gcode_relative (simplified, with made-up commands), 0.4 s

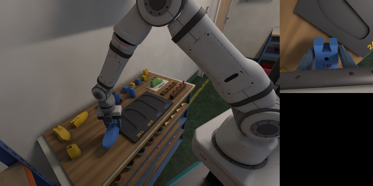R 413 -384 81, 0 0 -100, -87 49 0, 52. Base. Camera 462 78 589, -34 -74 -58, -88 47 -8

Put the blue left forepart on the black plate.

G91 G1 X-59.9 Y-13.1 Z7.4 A-0.2 B0.2 C-30.6 S36.0
